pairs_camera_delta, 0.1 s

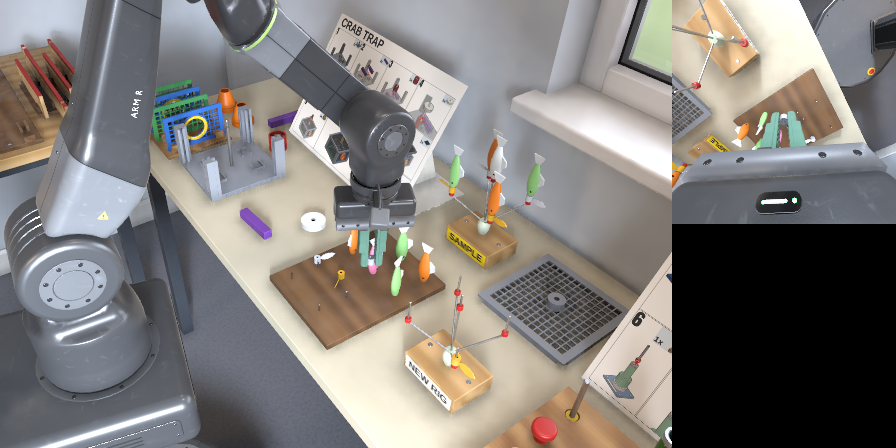R 53 49 930, -1 77 64, -100 5 -8, 11. Base. Camera 1548, 1 -77 -64

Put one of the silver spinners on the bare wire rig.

position x=+25 y=-12 z=-20 rotation rx=+0.0 ry=-2.4 rz=-1.9 grip=-3 | base forward=+0 left=+0 turn_left=+0.0
